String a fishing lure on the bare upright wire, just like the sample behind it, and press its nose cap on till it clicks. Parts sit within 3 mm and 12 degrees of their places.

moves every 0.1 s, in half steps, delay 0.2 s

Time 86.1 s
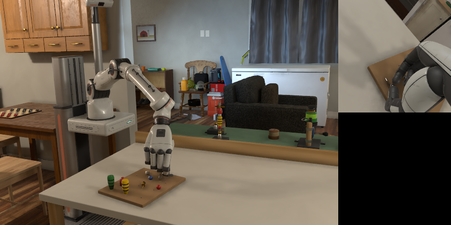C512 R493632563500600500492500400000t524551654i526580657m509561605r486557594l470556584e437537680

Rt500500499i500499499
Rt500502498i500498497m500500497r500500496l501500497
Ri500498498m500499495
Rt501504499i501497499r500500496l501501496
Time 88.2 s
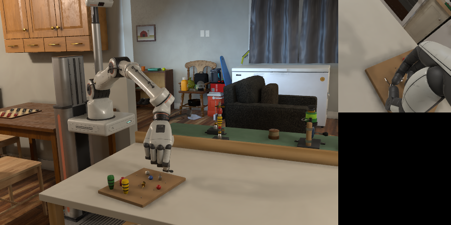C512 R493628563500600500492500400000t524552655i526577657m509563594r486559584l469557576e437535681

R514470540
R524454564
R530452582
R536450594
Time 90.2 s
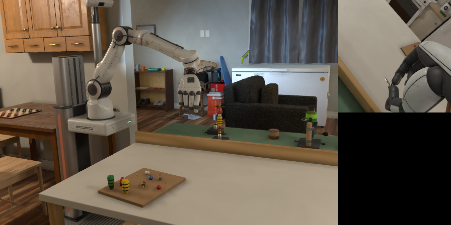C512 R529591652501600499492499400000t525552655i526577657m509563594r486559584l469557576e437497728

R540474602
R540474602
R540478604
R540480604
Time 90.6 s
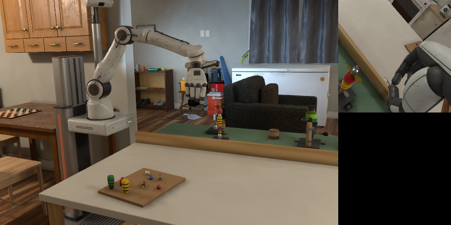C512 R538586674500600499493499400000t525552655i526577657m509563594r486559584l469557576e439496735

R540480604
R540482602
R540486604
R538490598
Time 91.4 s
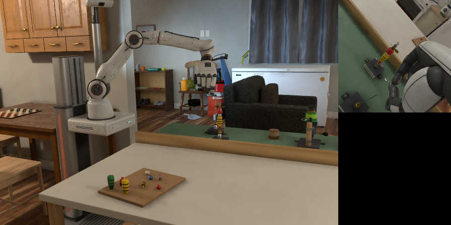C512 R556580717500600499493499400000t525552655i526577657m509563594r486559584l469557576e450502750

R500498506
hold
R498498498
R500498498t501505497
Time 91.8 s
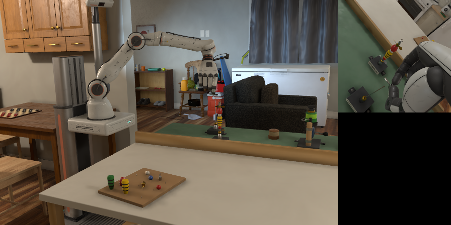C512 R557580721500600500493500400000t525552655i526577657m509563594r486559584l469557576e452504752

R506502496t501508496i501494497
R512508496t501510495i501491496m500500498r500501498l500501498
R510512496i502491495m500500497r500501497l500501497
R504512498i502490495m500501496r500501497
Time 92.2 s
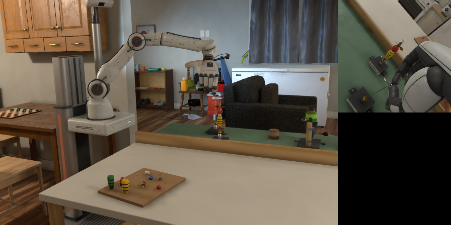C512 R558580721500600500493500400000t525553654i526578657m509563594r486559584l469557576e453505752

R498512500r500501497l500501498
R496512502t501507498
R496512500i501493496
R498510500t500505499
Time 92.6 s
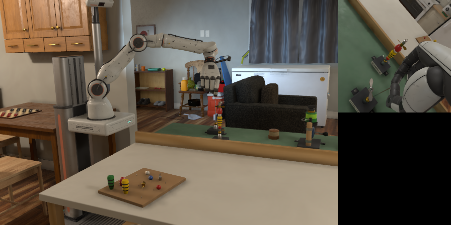C512 R560584721500600500493500400000t525558652i527574656m510564590r486561580l469559573e455507752

R498510498
R496510498t501506498m500500499
hold
hold
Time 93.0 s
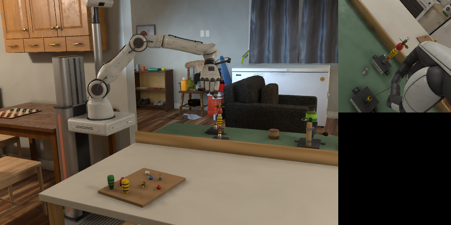C512 R560586721500600500493500400000t525558652i527574656m510564590r486561580l468559572e455507752

R496492498t501505499
R498476498500498502500t500501500i500498498m500500503r500499502l501499502
R502468490500488502500t500493502i499507500m499498510r500499505l501498504
R504472482500476504500t499488503i498513501m499499510r500497512l501497510
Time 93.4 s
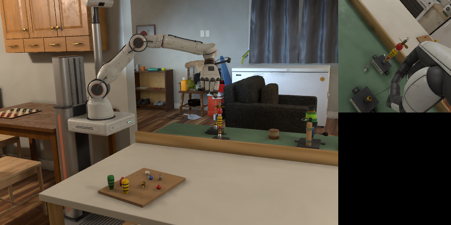C512 R560585721500600500493500400000t525558652i527574656m510564589r486561580l468559572e455507752

R506484476500468506500t500488503i499512501m499499512l501498506
R508492474500464508500t500493501
R508492474500462508500i500503500m500499505r500500503l500500502
R508492474498462506500m500500502r500500502
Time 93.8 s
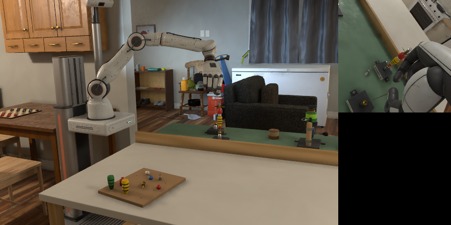C512 R562581717495600499512500401006t524547655i525586657m509562602r486557591l469556581e453505750

R510492472498464506500l500500502
R510494472496462506500m500500501l501500502
R510496474496462506500
R508498474496462506500
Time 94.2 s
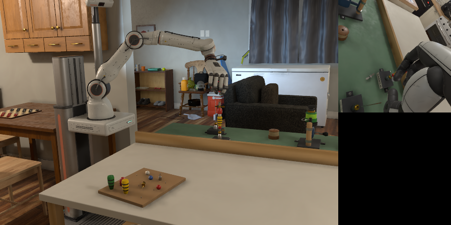C512 R564580711489599496540501408008t525545655i525588657m509562605r486557593l469556583e450503747

R510498472496462506500l500499501
R510502472494464504500
R510504472494464504500
R508506474494462504500
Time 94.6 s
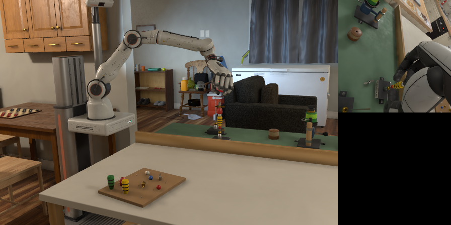C512 R566580705485598489564501423008t525545655i525588657m509561605r486557593l470555584e449501745

R508508472492464504500
R510512472490464504500
R510518472490464504500
R510524472490464504500
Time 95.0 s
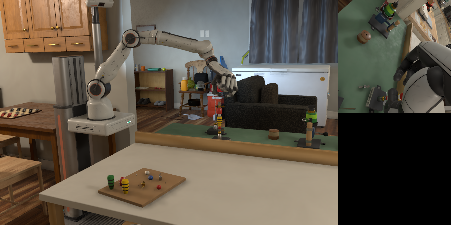C512 R568581700485597480581500441008t525545655i525588657m509561605r486557593l469555585e447501742

R510528472488464504500
R510532472486464504500
R508542472486464502500
R508552472488464500500
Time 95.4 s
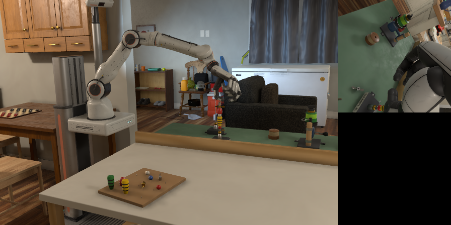C512 R572587692488593467595501468008t525545655i525588657m509561605r486557593l469555585e448501739

R506566476490470500500
R506578482492476500500
R502584490496486498500
R498584496
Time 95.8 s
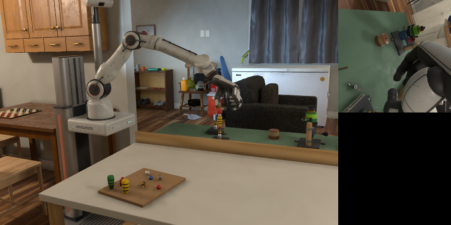C512 R575599686495590456600501492008t525545655i525588657m509561605r486557593l469555585e449503736

R496582500500500498500
R496580500
R496568500
R498552500
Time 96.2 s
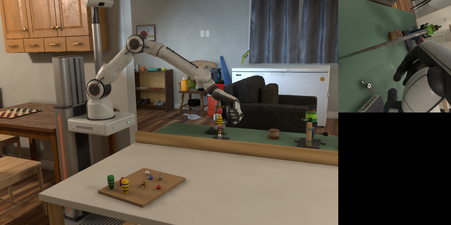C512 R575617685497589455600501495008t525545655i525588657m509561605r486557593l469555585e454508734

R498540500
R496532500
R496518500
R498504500
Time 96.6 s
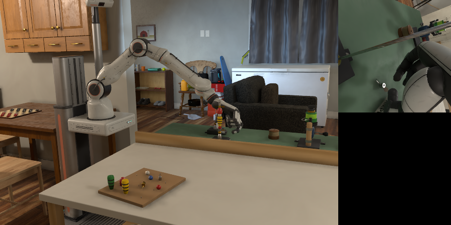C512 R575629685498589455600500495008t525545655i525588657m509561605r486557593l469555585e459513733

hold
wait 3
R496498496
hold
hold
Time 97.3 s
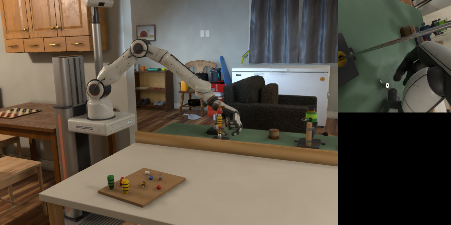C512 R575630685498589455600500495008t525545655i525588657m509561605r486557593l469555585e459514733

hold
R498508502
R500518502
R500520502
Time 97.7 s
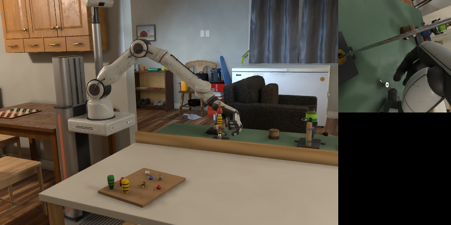C512 R575631685498589455600500496008t525545655i525588657m509561605r486557593l469555585e459514732

R500514500
R498512500
R496512500
hold
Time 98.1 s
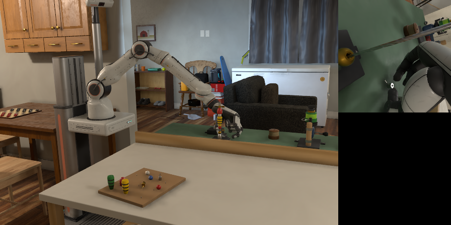C512 R575634685498589455600500495008t525545655i525588657m509561605r486557593l469555585e461516732

R496502500
hold
Ri499499500
Rt500503500i500497500
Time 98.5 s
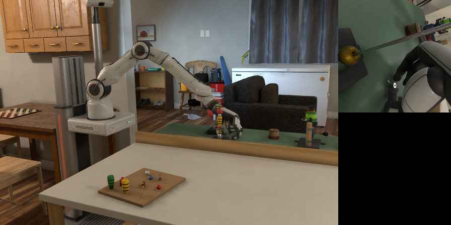C512 R575636685498589455600500495008t525545655i525588656m509561605r486557593l469555585e461517732

R498500498t500505500i500495500
R498498498
Rt500503500i501495500
Rt500503500i501495500
Ri501495500
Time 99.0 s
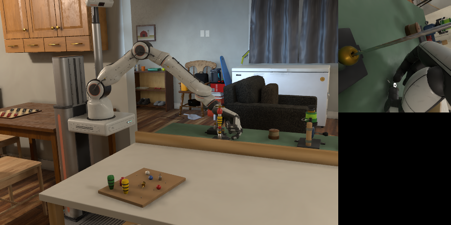C512 R576636685498589455600500495002t525549655i525585656m509561605r486557593l469555585e462517732

Rt500503500i500499500
Rt500500499i500499499m500500499l501500499
Rt500502498i500497498m500500496r500500496l501501496
Rm500500495
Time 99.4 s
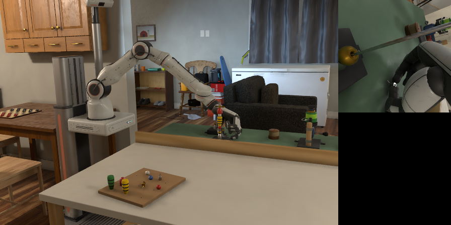C512 R576636685498589455600500495000t524551655i526581657m509561605r486557593l469555585e462517732

Ri500497500m500500495r500500496l501501496
Ri500499500m500500495r500500496l500501497
Rr500501496l500501497
R498496498m500501498
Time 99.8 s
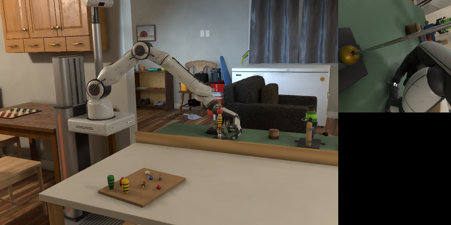C512 R575636685498589455600500495000t524551654i526580656m509562600r486557590l470556581e462517732

R498494498
R498488500
R498484500
R498478500
